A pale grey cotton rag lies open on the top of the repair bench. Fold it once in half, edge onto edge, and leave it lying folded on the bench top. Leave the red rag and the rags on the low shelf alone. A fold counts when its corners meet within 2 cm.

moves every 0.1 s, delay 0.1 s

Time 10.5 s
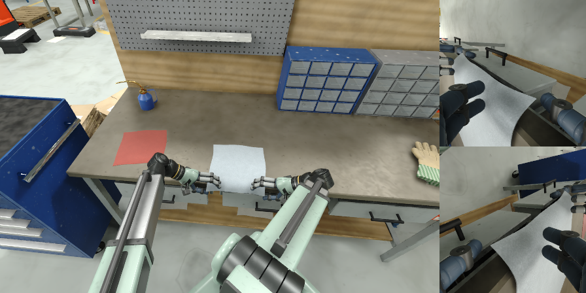C546 R541692374426564520438423517068t500456645i512541646m488541647e571645344 L493692378576564499436576500062t500540645i512461647m488461647e447647354

R497496501t500505500i500495500m500495500 L502497501t500495500i500505500m500505500
R500496500t500505500i500495500m500495500 L498496500t500495500i500505500m500505500
R501496499t500505500i500495500m500495500 L497496499t500495500i500505500m500505500
R502496499t500505500i500495500m500495500 L497496499t500495500i500505500m500505500
R502496499t500505500i500495500m500495500 L497496499t500495500i500505500m500505500
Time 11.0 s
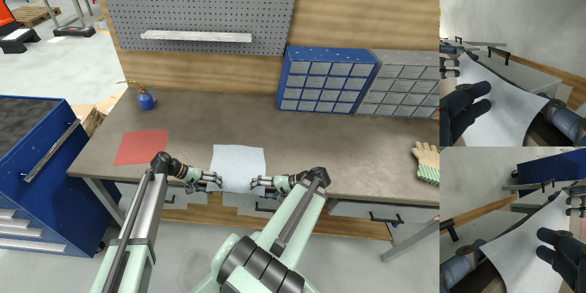C546 R539691375426564520438423517055t500463645i512535647m488534647e569644344 L495691379577564499436577500048t500533645i512468647m488468647e449647355

R502496499t500505500i500495500m500495500 L497496500t500495500i500505500m500505500
R501496498t500505500i500495500m500495500 L497496499t500495500i500506500m500506500
R501496498t500505500i500495500m500495500 L497496499t500495500i500506500m500506500
R501496498t500505500i500495500m500495500 L497496499t500495500i500506500m500506500
R502496498t500505500i500495500m500495500 L497496499t500496500i500506500m500506500
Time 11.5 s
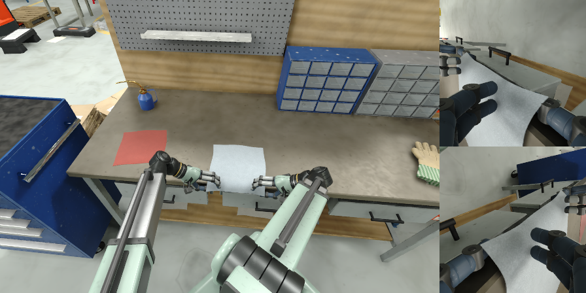C546 R540690374426564520438423517041t500470645i512528647m488527647e570643343 L494690378577564499436577500033t500526645i512475647m488475647e448645354

R502496498t500505500i500495500m500495500 L497496499t500496500i500506500m500506500
R502496498t500505500i500495500m500495500 L497496499t500496500i500506500m500506500
R501495498t500505500i500495500m500495500 L496496499t500496500i500506500m500506500
R501495498t500505500i500495500m500495500 L496496499t500496501i500506500m500506500
R501496498t500505500i500495500m500495500 L496496499t500496501i500506500m500506500
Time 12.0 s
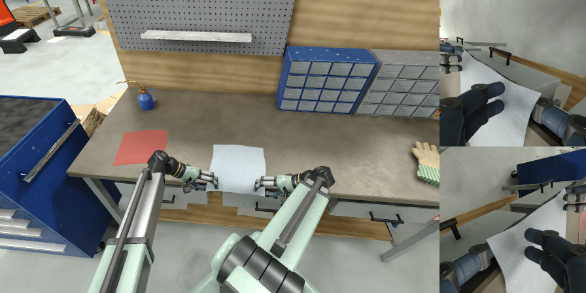C546 R541689374426564520438423517026t500477645i512521647m488520647e571642343 L493689378577564499436577500018t500519645i512484647m488484647e447644354

R501496498t500505500i500495500m500495500 L497496499t500495500i500506500m500506500
R502496499t500505500i500495500m500495500 L497496499t500494500i500506500m500506500
R501496499t500505500i500495500m500495500 Lt500494500i500506500m500506500
R501497499t500505500i500495500m500495500 L498497499t500494500i500506500m500506500
Rt500505500i500495500m500494500 L498498499t500494500i500506500m500506500
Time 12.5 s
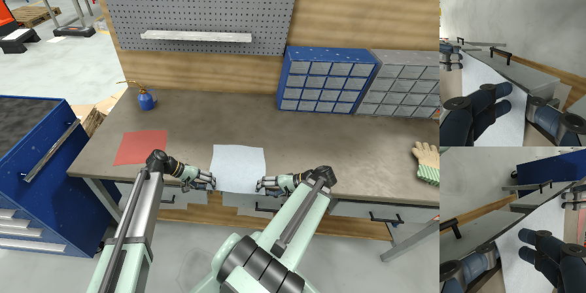C546 R542688373426564520438423517012t500485645i512514647m488513647e571641343 L492688378577564499436577500003t500512646i512492647m488492647e446643354

Rt500505500i500495500m500494500 Lt500494499i500506499m500507499
Rt500505500i500495500m500494500 Lt500493499
R500498500500501500500t500505500i500495500m500494500 L499499500t500492497i500506498m500508497
R500492500498502501500t500505500i500495500m500494500 L500493500498497500500t500481490i500514493m500517492
R501484500495504501500t500505500i500494500m500494500 L500485499496495500500t500471482i500523487m500525486
